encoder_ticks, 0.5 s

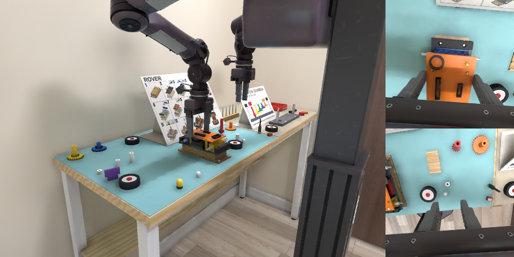R joints 96 62 -120 136 -70 -15 -18, 298 -222 182, 0 0 -100, -3 -100 0, 38. L joints 74 12 -109 97 -69 -19 -6, 347 -2 84, 0 0 -100, -2 -100 0, 83. Torso joints 855. Base. Camera -202 695 364, 61 -74 -29, -77 -64 1
3146,2751,680,3590,1250,1875,1847,38,2889,2183,805,3153,1259,1836,1977,83,855,0,0,2048

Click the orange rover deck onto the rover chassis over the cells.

3145,2750,680,3590,1250,1875,1847,38,2889,2183,804,3151,1260,1838,1970,98,855,0,0,2048
